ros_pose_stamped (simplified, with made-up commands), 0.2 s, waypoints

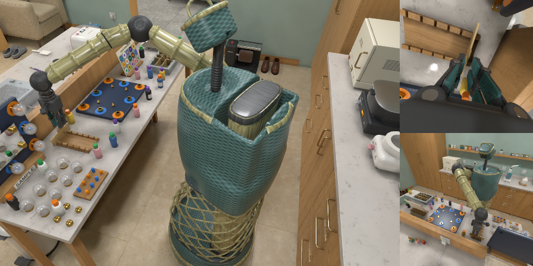R 682 389 96, 0 0 -100, 93 38 0, 16. Base. Camera -458 755 1015, 43 -57 -70, -78 -63 2
pose: {position: {x: 0.6816, y: 0.3891, z: 0.0955}, orientation: {x: -0.558, y: -0.830, z: -0.002, w: 0.001}}
gripper: {position: 0.0160}
base: {forward: 0.0000, left: 0.0000, turn_left: 0.000}

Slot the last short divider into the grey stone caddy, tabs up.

pose: {position: {x: 0.6828, y: 0.3881, z: 0.0673}, orientation: {x: -0.558, y: -0.830, z: -0.003, w: 0.002}}
